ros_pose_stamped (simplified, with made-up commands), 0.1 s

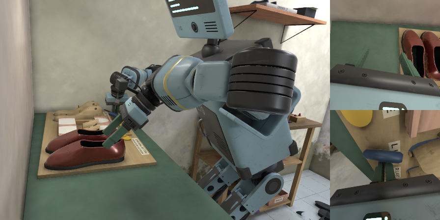R 461 -389 41, 6 -32 -95, 98 21 -1, 6. L 489 237 167, 66 2 -75, 4 -100 0, 78. Base. Camera 485 849 423, -23 -94 -26, -97 21 11
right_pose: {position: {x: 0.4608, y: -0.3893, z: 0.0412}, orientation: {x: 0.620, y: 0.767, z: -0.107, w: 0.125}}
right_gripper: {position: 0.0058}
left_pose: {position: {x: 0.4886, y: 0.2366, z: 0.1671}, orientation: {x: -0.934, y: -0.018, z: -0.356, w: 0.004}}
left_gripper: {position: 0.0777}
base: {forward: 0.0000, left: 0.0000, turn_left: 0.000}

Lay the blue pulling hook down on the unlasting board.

right_pose: {position: {x: 0.4604, y: -0.3885, z: 0.0312}, orientation: {x: 0.621, y: 0.768, z: -0.102, w: 0.121}}
right_gripper: {position: 0.0000}
left_pose: {position: {x: 0.4889, y: 0.2362, z: 0.1670}, orientation: {x: -0.934, y: -0.017, z: -0.356, w: 0.005}}
base: {forward: 0.0000, left: 0.0001, turn_left: 0.000}
